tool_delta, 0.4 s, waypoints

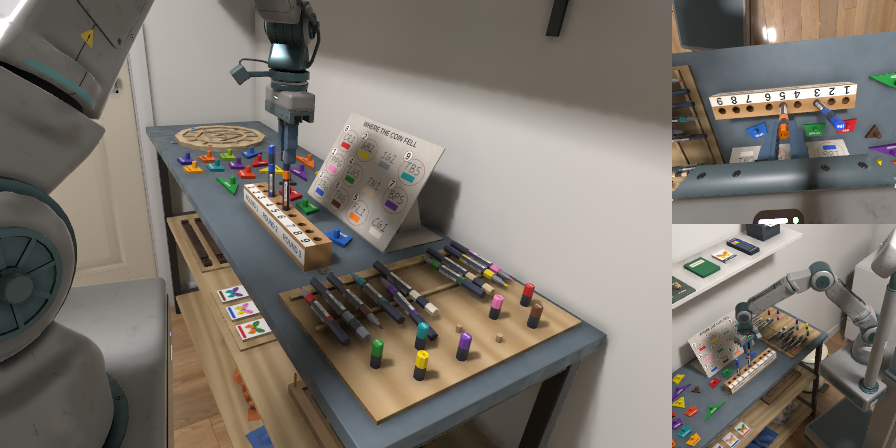R -75 235 773, -1 100 0, -50 -1 87, 13. Base. Camera 391, 3 43 90, 100 -7 0

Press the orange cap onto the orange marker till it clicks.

R501501504500500500488 B500500500
